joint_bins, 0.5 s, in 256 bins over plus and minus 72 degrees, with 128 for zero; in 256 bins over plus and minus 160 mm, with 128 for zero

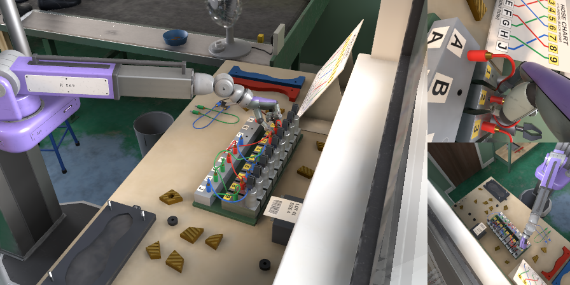R joints -23 84 213 -12 -29 -41, 852 305 68, 59 -35 -73, 54 84 3, 0, tips 13 35 122, 16 61 122, 6 34 79, -8 29 69, -17 31 62. Torso joints 590. Base. Camera 1186 -884 962, -34 72 -61, 92 40 -4

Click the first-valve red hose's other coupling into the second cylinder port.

134 135 151 162 103 110 8 128 130 128 128 127 128 128 128 129 128 129 131 128 129 131 128 128 128 128
